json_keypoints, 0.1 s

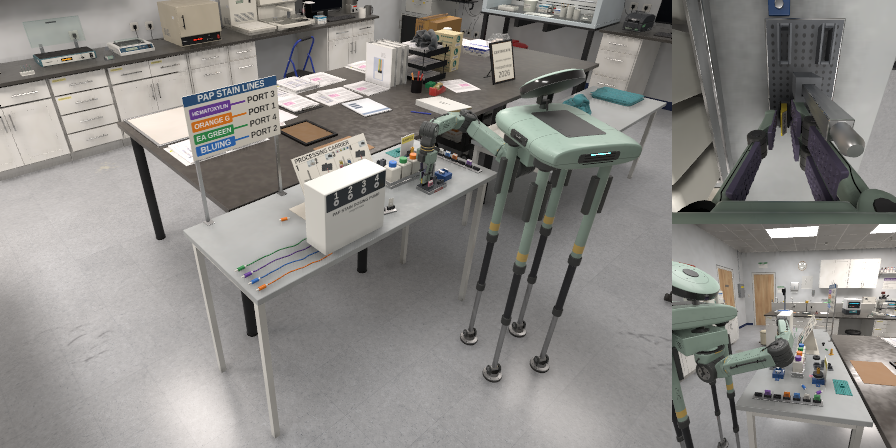R 315 432 948, 0 0 -100, -87 -49 -1, 16. Base. Camera -1585 1237 2023, 82 -16 -55, -20 -98 -1
{"arm": {"points": [315.0, 432.0, 1068.5, 331.2, 441.1, 948.6, 299.8, 423.6, 948.4]}, "base": [0.0, 0.0, 0.000]}

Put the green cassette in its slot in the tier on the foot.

{"arm": {"points": [314.5, 433.3, 1075.5, 330.5, 442.3, 955.6, 299.5, 425.0, 955.4]}, "base": [-0.3, 0.0, 0.000]}
